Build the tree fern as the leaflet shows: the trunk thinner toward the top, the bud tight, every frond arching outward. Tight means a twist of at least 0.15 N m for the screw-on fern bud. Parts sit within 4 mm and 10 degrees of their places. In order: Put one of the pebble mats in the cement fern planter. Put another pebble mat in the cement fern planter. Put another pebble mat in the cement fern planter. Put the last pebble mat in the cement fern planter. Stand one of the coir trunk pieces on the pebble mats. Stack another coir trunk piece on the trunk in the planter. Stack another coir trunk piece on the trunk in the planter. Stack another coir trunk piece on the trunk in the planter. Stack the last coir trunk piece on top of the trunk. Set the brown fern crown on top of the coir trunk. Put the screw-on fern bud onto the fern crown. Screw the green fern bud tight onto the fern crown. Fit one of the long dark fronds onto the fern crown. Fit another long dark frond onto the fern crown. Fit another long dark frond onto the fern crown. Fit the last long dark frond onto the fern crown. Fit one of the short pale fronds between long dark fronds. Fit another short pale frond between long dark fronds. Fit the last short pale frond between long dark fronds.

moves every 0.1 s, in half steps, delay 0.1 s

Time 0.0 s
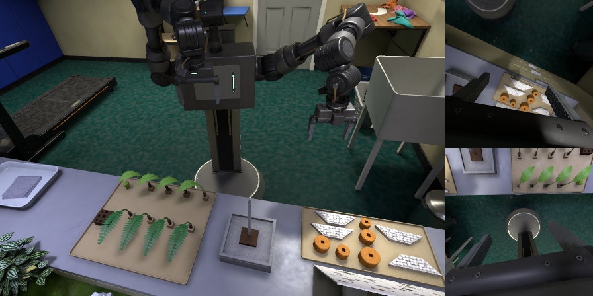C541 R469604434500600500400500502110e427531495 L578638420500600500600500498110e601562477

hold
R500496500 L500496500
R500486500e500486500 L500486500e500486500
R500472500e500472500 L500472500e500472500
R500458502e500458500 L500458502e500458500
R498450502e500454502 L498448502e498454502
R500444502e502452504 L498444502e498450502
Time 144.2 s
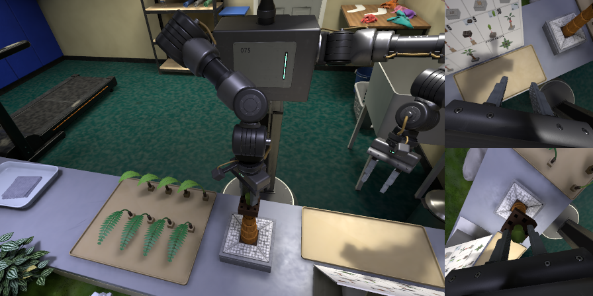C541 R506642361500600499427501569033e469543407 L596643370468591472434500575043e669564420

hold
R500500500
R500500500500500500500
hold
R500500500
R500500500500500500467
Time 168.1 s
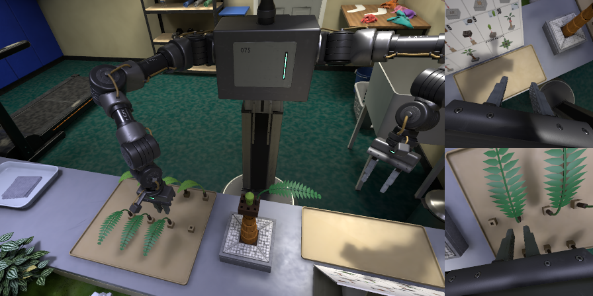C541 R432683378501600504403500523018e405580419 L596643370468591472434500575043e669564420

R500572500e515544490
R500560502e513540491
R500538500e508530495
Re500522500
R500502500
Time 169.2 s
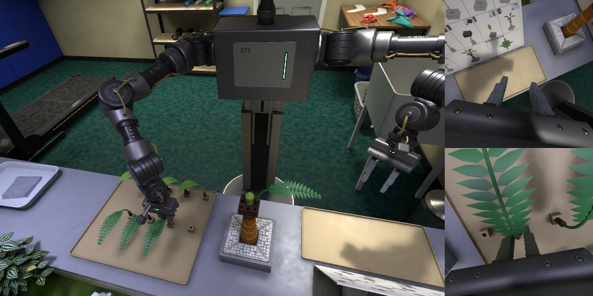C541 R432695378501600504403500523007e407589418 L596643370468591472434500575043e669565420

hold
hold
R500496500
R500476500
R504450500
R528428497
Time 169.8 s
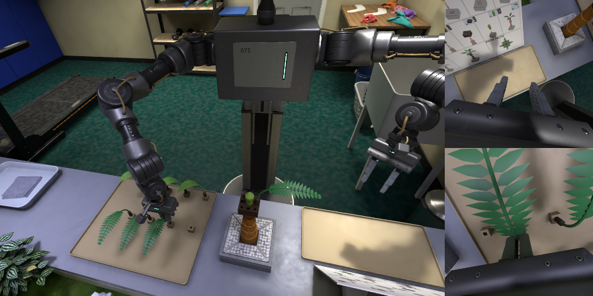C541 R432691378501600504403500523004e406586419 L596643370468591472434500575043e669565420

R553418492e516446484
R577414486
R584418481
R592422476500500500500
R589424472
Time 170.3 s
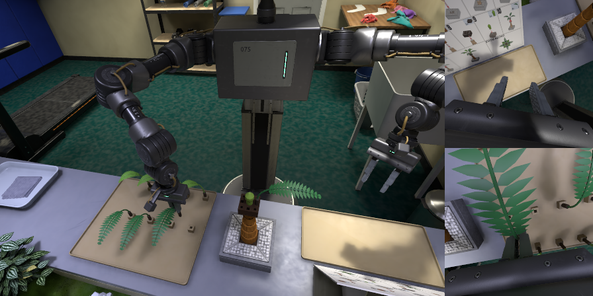C541 R449671374501600504403500523004e414574413 L596643370468591472434500575043e669564420

R589426470498500500500e565454469
R591426468e573450470
R591426468498498500500
R591426466
R589428466498500500500
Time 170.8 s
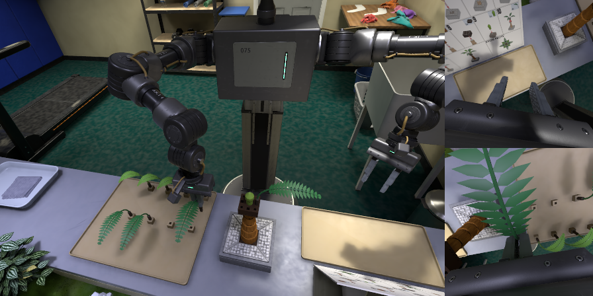C541 R469654367501600502403500523004e427565408 L596643370468591472434500575043e669564420

R589428466498500500500e593448484
R591428466498500500500e600438491
R591424466
R589428468496500500500
R585432468
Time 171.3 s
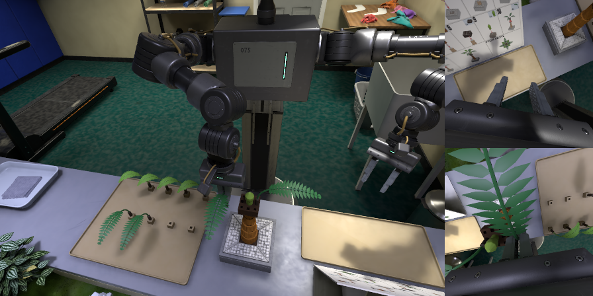C541 R494635358501600501403501523004e455551404 L596643370468591472434500575043e669564420

R568446474
R546462483
R523480491
R508492497
hold
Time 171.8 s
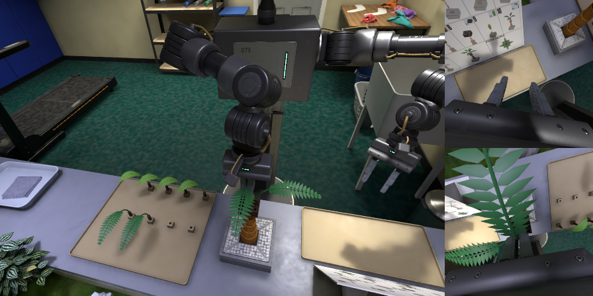C541 R505626354501600500403501523004e469548405 L596643370468591472434500575043e669564420

hold
hold
R500518502
R500536504
R500544504
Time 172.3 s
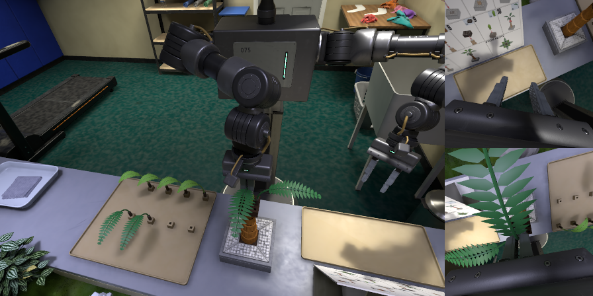C541 R505629354501600500403501523004e468550404 L596643370468591472434500575043e669564420

R500538502500500500500
R500528502
R500518500
R500508500
hold
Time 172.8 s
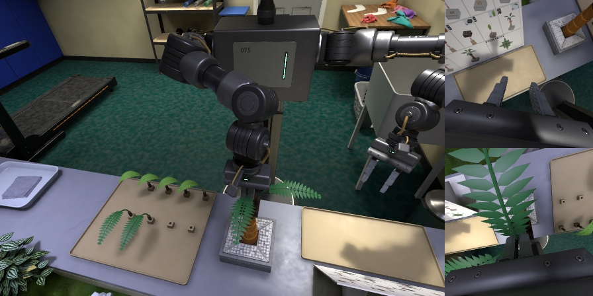C541 R505636354501600500403501523004e467554403 L596643370468591472434500575043e669564420

hold
hold
R498508502
R500516502
R500522500
R500520500
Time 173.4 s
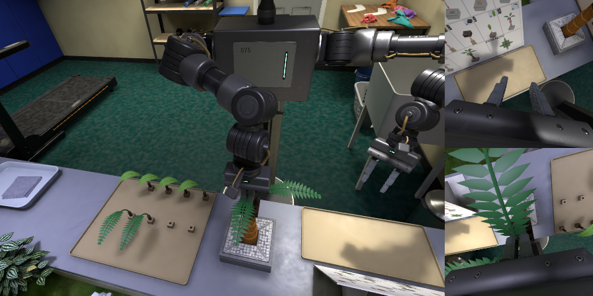C541 R505638355501600500403501522004e467556402 L596643370468591472434500575043e669564420

hold
hold
hold
hold
R500504500502500500510
hold
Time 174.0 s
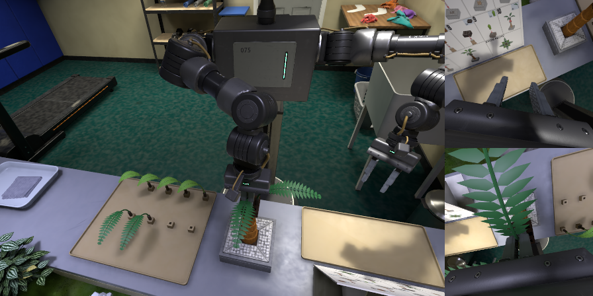C541 R505639354501600500403501523004e467557402 L596643370468591472434500575043e669564420

hold
hold
R500486500
R500462502e505466510
R500430502e510448515
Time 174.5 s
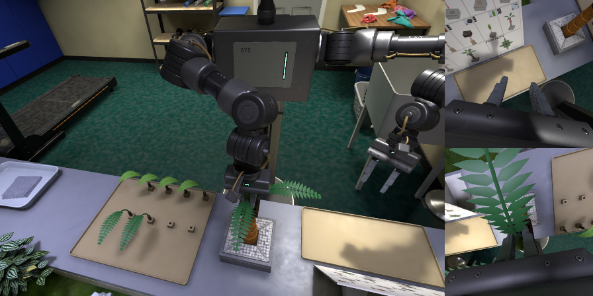C541 R505637354501600501403500523014e468555403 L596643370468591472434500575043e669564420

R500402502e517430524
R481412506e493432525
R445454516
R412508526
R397546529
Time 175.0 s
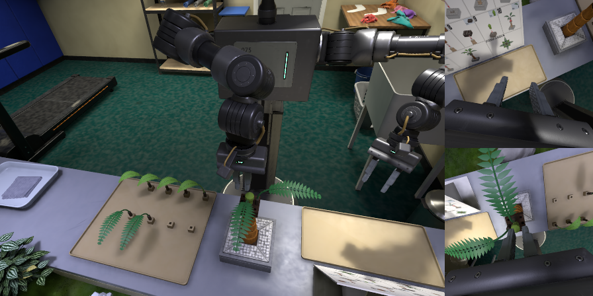C541 R496623357500600500403500522014e460543407 L597643370468590472434500575043e669564421

R395562530502500500500
R395566532
R401564533502500500500e401528515
R401564533e403532519
R399566531e408540520
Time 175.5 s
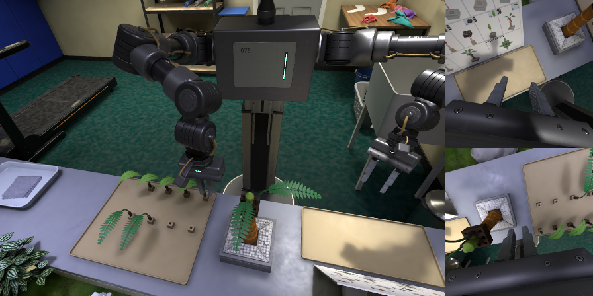C541 R471639365501600501403500522014e433550409 L597643370468591472434500575043e669565420

R395566532502500500500
R395566532
R397566531502502500500
R399566531
R401564531e433538535
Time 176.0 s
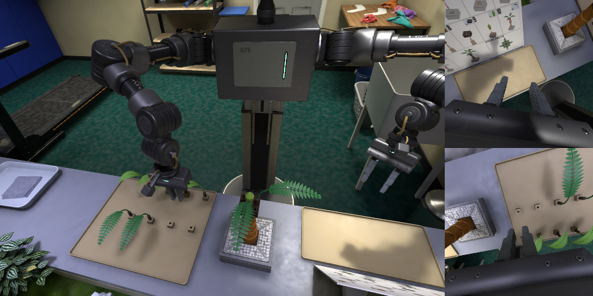C541 R446655372501600503403501523014e413561416 L596643370468591472434500575043e669564420

R399564531502500500500e434542539
R399564531e438542541
R397564531e444542540
R401564531e450546540
R413556528500500500500e454550539
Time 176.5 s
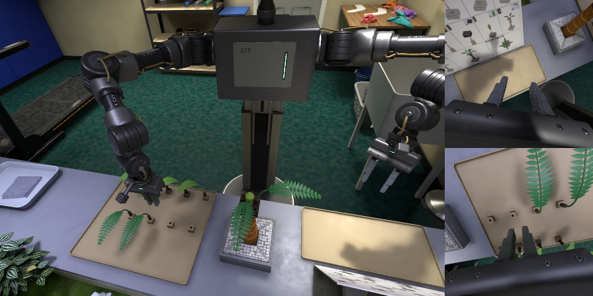C541 R421671380501600504403501523014e398571426 L596643370468591472434500575043e669564420

R434544521e467538530
R459526513
R481512506
hold
hold
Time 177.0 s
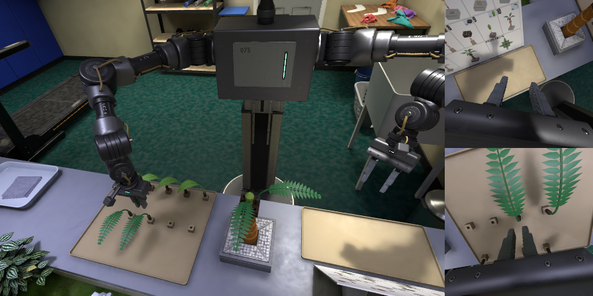C541 R411678383502600504403501523014e393577430 L596643370468591472434500575043e669564420

hold
R502520500500502500504
R502542498
R502564500502502500500
R500572498
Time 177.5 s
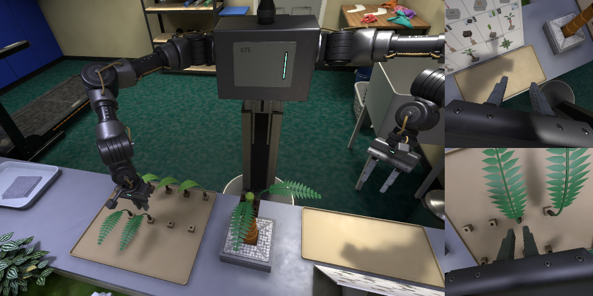C541 R411684383502600504403501524018e395581429 L596643370468591472434500575043e669564420

R500568500
R500552500
R500528500
hold
hold
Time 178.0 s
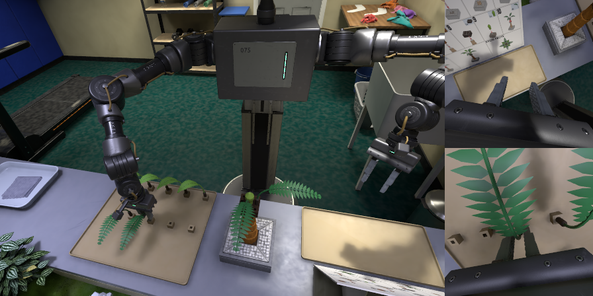C541 R411695382502600505403501524018e397589427 L596643370468591472434500575043e669564420

hold
R500500500500502500482
hold
R498500500500500500500
hold
hold
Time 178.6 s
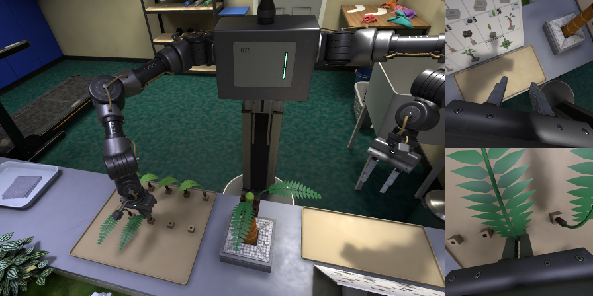C541 R411695383502600505403500525004e397589427 L596643370468591472434500575043e669564420

hold
R502486500
R502460500e492468505
R520438498498482500500
R551426492498452500500
R583424489500422500500
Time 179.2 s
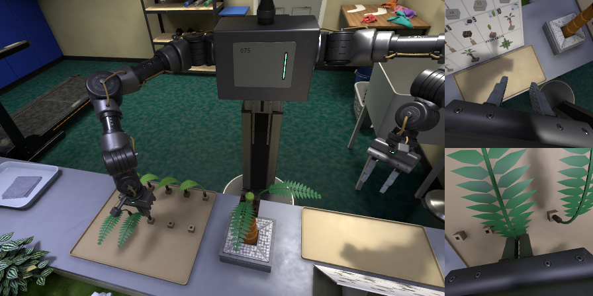C541 R414687382501600504401500517004e397581427 L596643370468591472434500575043e669565420

R599430485500408500500e546440461
R605434484500402500500e554438458
R605434484500400498500e560436459
R605432484500400498500e564440461
R605432486500400498500
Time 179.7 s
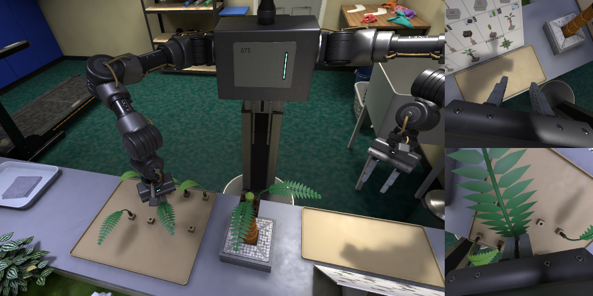C541 R435672379499600503414500449004e406569419 L596643370468591472434500575043e669564420

R607432486500400500500
R607434484500400500500
R607434484500400498500e584438475
R607434484502400498500
R605434484502400498500
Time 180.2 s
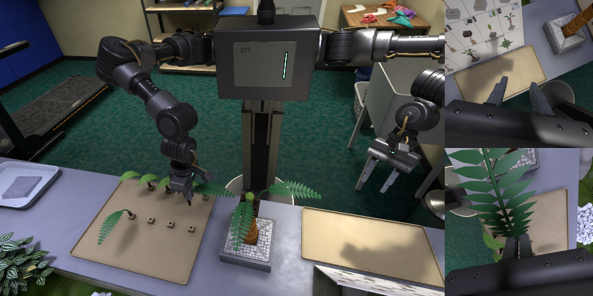C541 R464654375498600501490501400004e428552411 L596643370468591472434500575043e669565420

R607432484500400498500
R605434486500402498500
R607434484500400498500e599444499
R607434484502400498500
R605434484502402500500
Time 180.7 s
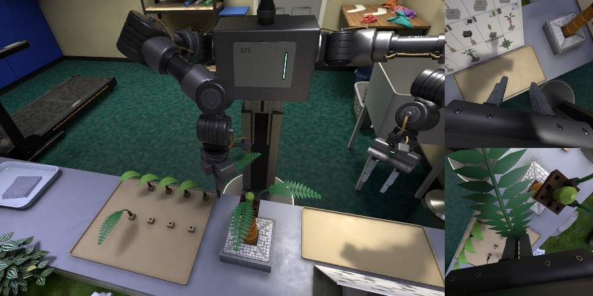C541 R490638371499600500568501427004e452539410 L596643370468591472434500575043e669564420

R593442488500412500500
R569456490500434500500
R542474495500458498500
R516488498500480498500
hold
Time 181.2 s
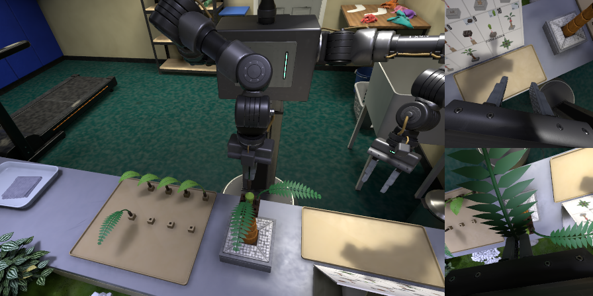C541 R508627369499600500597501476004e467532412 L597643370468591472434500575043e669564420

hold
R500500500
R502504500
R502518498
R499536494
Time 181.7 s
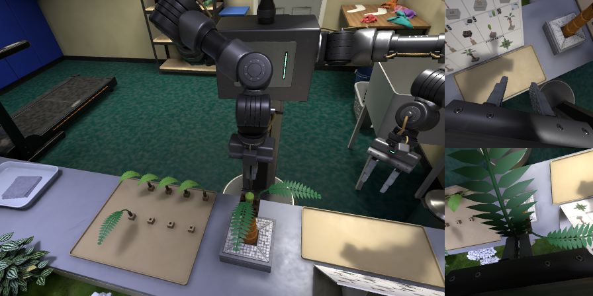C541 R508627369499600500597501477004e467533412 L596643370468591472434500575043e669564420

R497542494498500498500
R498538496
R498526500
R500518502
hold
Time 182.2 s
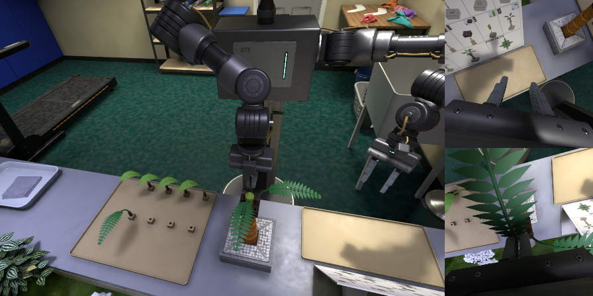C541 R508635368500600499597500477004e466538409 L596643370468591472434500575043e669564420

R500504500
hold
hold
hold
R500508502
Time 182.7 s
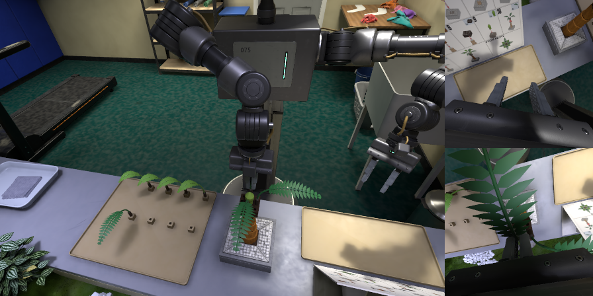C541 R508636368500600499597500477004e466539409 L596643370468591472434500575043e669564420

R500516502
R500520500
R500518500e508508497
R500512500
hold
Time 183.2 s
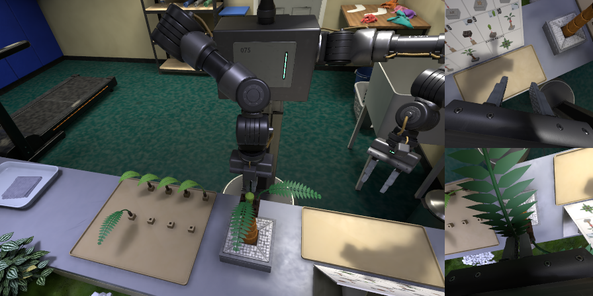C541 R508640368500600499597500477004e467540408 L596643370468591472434500575043e669564420

hold
R500504500502500500500
hold
hold
R500504500500500500510
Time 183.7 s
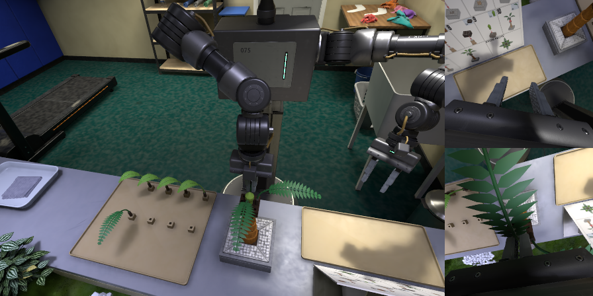C541 R508640368500600499597500477004e467540408 L596643370468591472434500575043e669564420

hold
hold
hold
R498486502
R498464502
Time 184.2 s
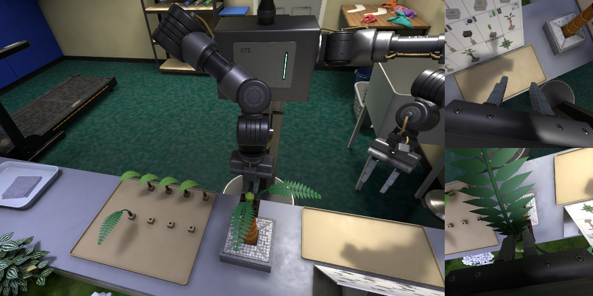C541 R508640368499600499597500477014e467541408 L596643370468591472434500575043e669565420

R500434502
R500408500
R482412504500514500500
R451444509500538500500
R419492515500562500500
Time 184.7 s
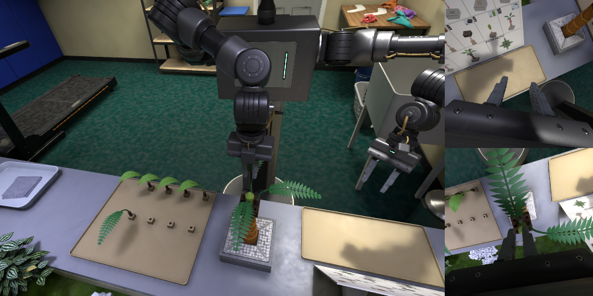C541 R504622369499600498595500467014e463530413 L597643370468590472434500575043e669564420

R397528515500576500500e407514500
R389550516500582500500e403528497
R391554518500582500500e405534498
R394554520500582502500
R394554520500582502500
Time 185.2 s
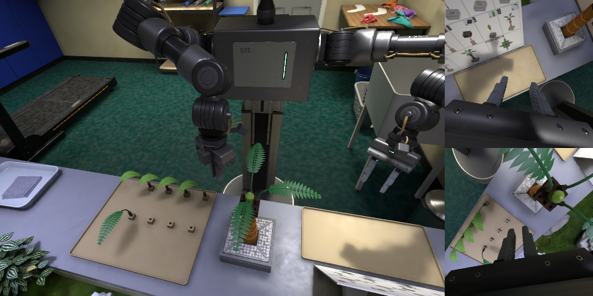C541 R479632373499600499554500416014e439536413 L596643370468591472434500575043e669564420

R392556520500582502500
R391554518500582500500
R391554518500582500500e420542521
R394554520500582502500
R396554520500582502500e418558527
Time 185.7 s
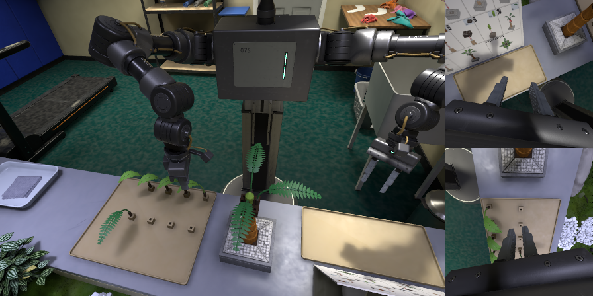C541 R452646377498600501486500401014e418548418 L596643370468591472434500575043e669564420

R396554520500582502500e417568531
R392556520500584500500e425564534
R390556520502582500500
R394554520500580500500
R393554518500582502500
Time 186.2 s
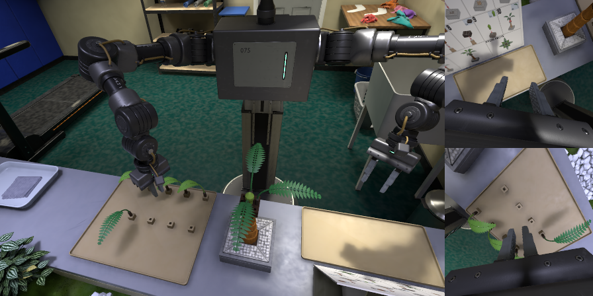C541 R426659382499600503426501433014e399562427 L596643370468591472434500575043e669564420

R395554518500584502500
R395554518502582500500
R396554520500582500500e466542534
R397552517500578500500
R409546516500570502500
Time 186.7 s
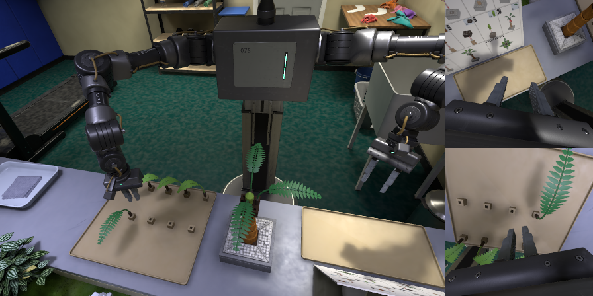C541 R401673386501600504400501496014e389573436 L596643370468591472434500575043e669565421

R431534512500554502500
R458522507500532502500
R480510504500514500500
hold
hold
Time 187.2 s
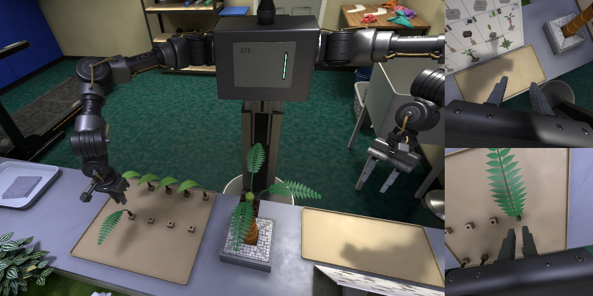C541 R390678388502600504403501523014e387578438 L596643370468591472434500575043e669565421

hold
R502520500500502500504
R502542498500506500500
R502564498
R500572498
